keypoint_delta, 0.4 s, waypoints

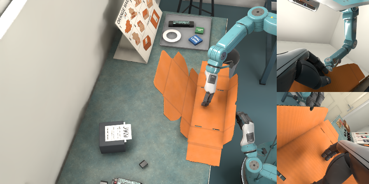R 267 1297 915, -17 99 2, -22 -2 -98, 77, tips 15 0 124, 21 92 125, 4 92 125. L 392 1265 780, -30 20 93, -5 97 -22, 7, tips 15 -35 125, 21 -59 125, 4 -56 125. Base. Camera 2114, -4 80 59, 100 5 0

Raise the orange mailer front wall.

R500514504501501491503498500t500503500i501500500m500501500 L477463522475544468466539479t500500500i500500500m499494502 B500500500
